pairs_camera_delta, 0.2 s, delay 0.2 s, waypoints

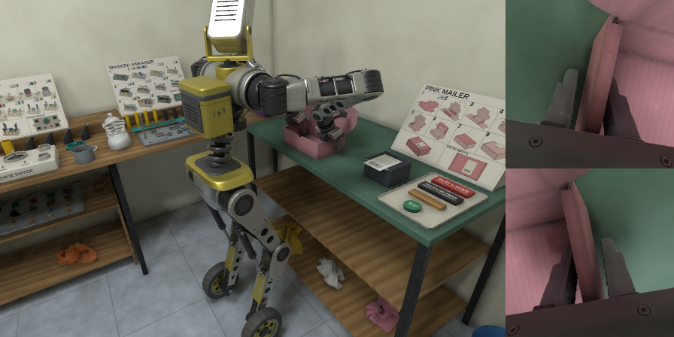R 364 -93 1394, 45 64 62, 52 38 -76, 24. L 243 -184 1575, 44 64 63, 53 38 -76, 24. Base. Camera 642, -6 -87 -48

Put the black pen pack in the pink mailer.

R: position x=-18 y=-63 z=-71 rotation rx=-6.6 ry=-7.3 rz=+7.2 | L: position x=-36 y=-78 z=-45 rotation rx=-8.8 ry=-0.8 rz=+9.8 | base forward=+0 left=+0 turn_left=+0.0
